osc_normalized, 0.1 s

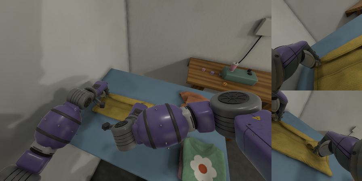R 445 38 37, 30 -7 -95, 92 -24 31, 0, tips 13 49 123, 22 47 124, 3 52 127, -12 47 122. L 561 233 29, 31 -3 -95, -95 9 -31, 0, tips 16 -39 125, 22 -51 126, 3 -46 124, -13 -47 122. Base. Head 8 48. Camera 152 11 544, 66 9 -74, 14 -99 0

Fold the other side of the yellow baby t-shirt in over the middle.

[-0.001, 0.002, -0.001, 0.000, 0.000, 0.000, 0.99, 0.000, 0.000, 0.000, 0.000, 0.000, 0.000, 0.000, 0.000, 0.000, 0.000, 0.000, 0.000, 0.000, 0.000, 0.000, 0.000, 0.000, 0.000, 1.00, 0.000, 0.000, 0.000, 0.000, 0.000, 0.000, 0.000, 0.000, 0.000, 0.000, 0.000, 0.000, 0.000, 0.000, 0.000, 0.000, 0.000]
